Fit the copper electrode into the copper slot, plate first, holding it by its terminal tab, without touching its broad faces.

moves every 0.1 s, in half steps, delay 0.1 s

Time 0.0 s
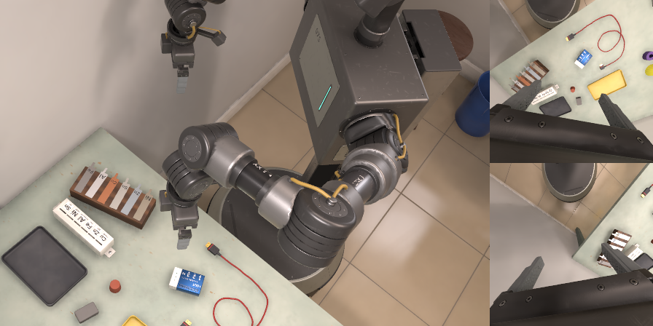C560 R508787470500600500518500402110e526687525 L514788372500600500517500402110e564706338

hold
R500496500 L500496500
R500486500e500486500 L500486500e500486500
R500472500e500470500 L500470500e500470500
R502458501e500458500 L500458500e500458500
R502448501e504454501 L502448501e502454501
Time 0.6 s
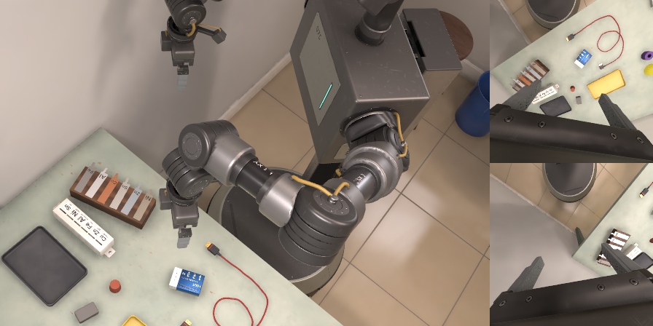C560 R507784470500600500518500402110e526684525 L514785372500600500518500402110e564703339

R502448501e503454503 L502448501e502454501
R500452500e502456501 L499452502e502454501
R500456500e500456500 L499456502e499456502
R500458500e500458500 L500458500e500458500
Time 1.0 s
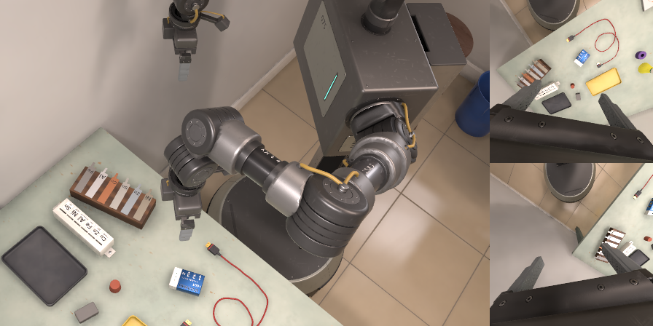C560 R508774470500600500518500402110e527674525 L514774372500600500518500402110e565693339

R500460500e500458500 L500458500e500458500
R500460500e500458500 L500460500e500460500
R500458500e500458500 L500458500e500458500
R500458500e500458500 L500458500e500458500
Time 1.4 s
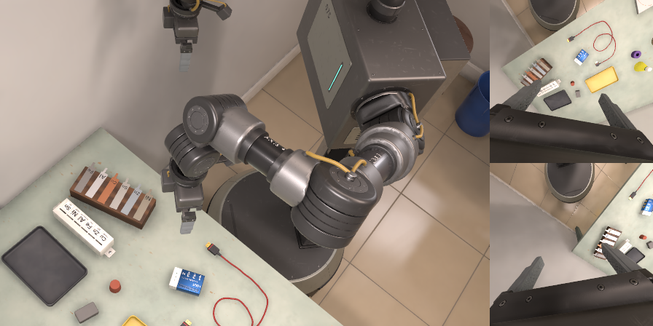C560 R508765470500600500518500402110e527665525 L514765372500600500518500402110e565684339

R500460500e500460500 L500460500e500460500
R501462503e498462499 L502462501e498462499
R499466502e496462499 L502468501e497462497
R500478500e493470497 L500478500e497470497
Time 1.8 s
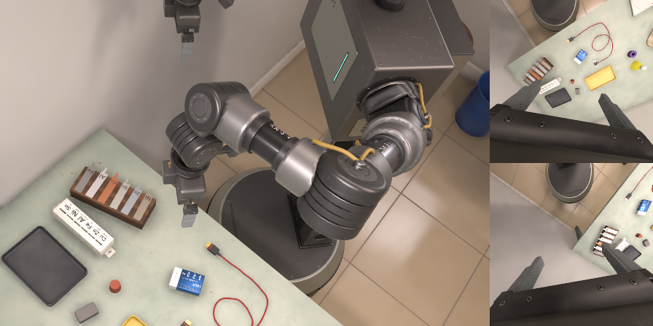C560 R508756471500600500518500402110e527657525 L514757372500600500518500402110e565676339

hold
L500498500
hold
hold
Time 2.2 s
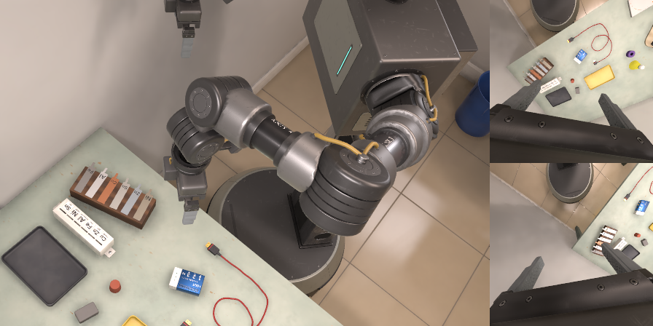C560 R508754471500600500518500402110e526653524 L514754372500600500518500402110e564672338

hold
L495506507505500508460
L489518513511500517460
L481538523520500531460
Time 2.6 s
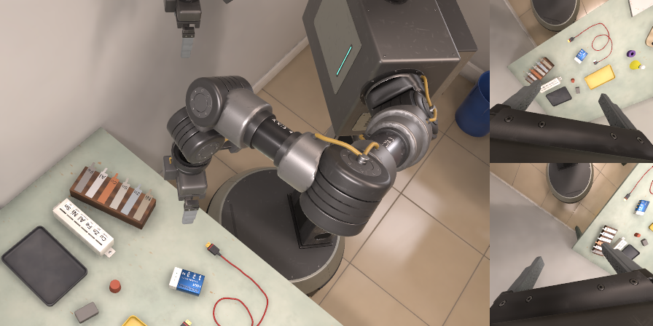C560 R508754471500600500518500402110e526653524 L514755373498600501518502402110e565673337

R501498498 L470556534528500545460
L459572547534498558460
L452582559535492566460
L449588567530486567465e509622459
